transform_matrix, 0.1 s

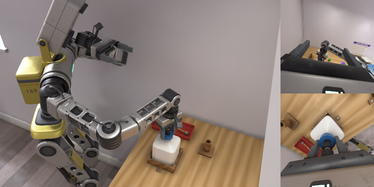R 523 -275 170, 0 0 -100, -89 -45 0, 49. L 343 -126 502, 79 -60 -7, -60 -80 3, 110. Base. Camera 305 -1057 1020, 9 79 -61, 99 -12 0
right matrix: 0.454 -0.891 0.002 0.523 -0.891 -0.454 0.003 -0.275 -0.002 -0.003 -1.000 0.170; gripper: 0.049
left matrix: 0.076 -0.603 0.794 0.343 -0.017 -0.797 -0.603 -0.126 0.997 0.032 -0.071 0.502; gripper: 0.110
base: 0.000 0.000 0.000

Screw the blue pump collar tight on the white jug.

right matrix: 0.157 -0.988 0.003 0.523 -0.988 -0.157 0.003 -0.275 -0.002 -0.003 -1.000 0.171; gripper: 0.064
left matrix: 0.075 -0.603 0.794 0.342 -0.017 -0.797 -0.603 -0.126 0.997 0.032 -0.071 0.502
